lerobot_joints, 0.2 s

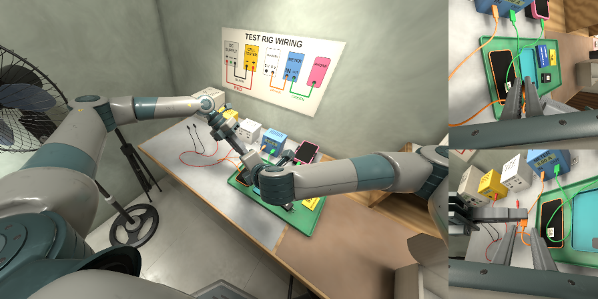R joints 84 13 -101 130 -156 84 154, 541 117 985, 68 42 -60, -20 -68 -71, 29. L joints 81 51 -91 100 -59 53 22, 600 133 961, -4 -71 -70, -20 -68 70, 7. Torso joints 716. Base. Head 23 44. Camera 132 34 1446, 66 28 -69, 39 -92 0
{"right_j1.pos": 83.8, "right_j2.pos": 12.7, "right_j3.pos": -100.8, "right_j4.pos": 130.0, "right_j5.pos": -156.4, "right_j6.pos": 84.3, "right_j7.pos": 154.3, "right_grip.pos": 22, "left_j1.pos": 81.4, "left_j2.pos": 50.5, "left_j3.pos": -90.9, "left_j4.pos": 99.9, "left_j5.pos": -59.3, "left_j6.pos": 53.3, "left_j7.pos": 22.5, "left_grip.pos": 6, "t1.pos": 716.3, "forward.pos": 0.0, "left.pos": 0.0, "turn_left.pos": 0.0, "pan.pos": 22.8, "tilt.pos": 43.6}

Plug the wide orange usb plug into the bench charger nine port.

{"right_j1.pos": 82.6, "right_j2.pos": 12.1, "right_j3.pos": -101.4, "right_j4.pos": 126.7, "right_j5.pos": -157.6, "right_j6.pos": 82.1, "right_j7.pos": 153.4, "right_grip.pos": 22, "left_j1.pos": 81.4, "left_j2.pos": 50.5, "left_j3.pos": -90.9, "left_j4.pos": 99.8, "left_j5.pos": -59.3, "left_j6.pos": 53.3, "left_j7.pos": 22.4, "left_grip.pos": 0, "t1.pos": 716.3, "forward.pos": 0.1, "left.pos": 0.0, "turn_left.pos": 0.0, "pan.pos": 22.9, "tilt.pos": 43.6}
